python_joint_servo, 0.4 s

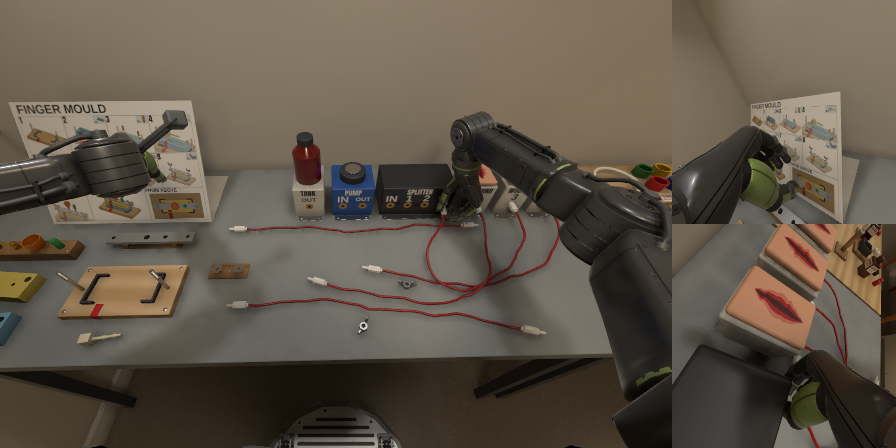R joints 76 29 -80 49 71 -94 122, 596 -284 46, 3 43 -90, -21 -88 -43, 8, tips 11 36 124, 20 58 126, 3 61 126, -13 56 123, -27 53 109. L joints 107 65 -114 119 32 -84 119, 533 364 221, 46 7 -89, -56 -75 -35, 25, tips 15 -27 124, 21 -66 125, 4 -67 125, -12 -67 121, -27 -69 109. Torso joints 460. Base. Head 0 50. Camera 95 1 575, 64 0 -76, 0 -100 0
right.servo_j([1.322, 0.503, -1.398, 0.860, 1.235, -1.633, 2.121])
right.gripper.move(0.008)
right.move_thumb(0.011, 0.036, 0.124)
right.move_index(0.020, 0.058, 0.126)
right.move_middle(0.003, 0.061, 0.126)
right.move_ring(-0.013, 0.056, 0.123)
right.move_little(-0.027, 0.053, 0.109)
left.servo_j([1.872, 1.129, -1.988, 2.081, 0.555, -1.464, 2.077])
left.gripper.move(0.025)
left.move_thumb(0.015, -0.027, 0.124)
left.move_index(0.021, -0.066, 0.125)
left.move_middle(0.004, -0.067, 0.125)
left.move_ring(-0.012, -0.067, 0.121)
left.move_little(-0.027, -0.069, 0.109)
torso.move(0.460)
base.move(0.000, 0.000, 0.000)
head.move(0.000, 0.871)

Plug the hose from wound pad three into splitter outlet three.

right.servo_j([1.342, 0.414, -1.393, 0.682, 1.233, -1.620, 2.066])
right.gripper.move(0.000)
right.move_thumb(0.021, 0.080, 0.098)
right.move_index(0.019, 0.030, 0.113)
right.move_middle(0.005, 0.046, 0.119)
right.move_ring(-0.012, 0.048, 0.119)
right.move_little(-0.027, 0.052, 0.109)
left.servo_j([1.870, 1.125, -1.988, 2.074, 0.556, -1.460, 2.077])
left.move_thumb(0.015, -0.026, 0.124)
left.move_index(0.021, -0.067, 0.125)
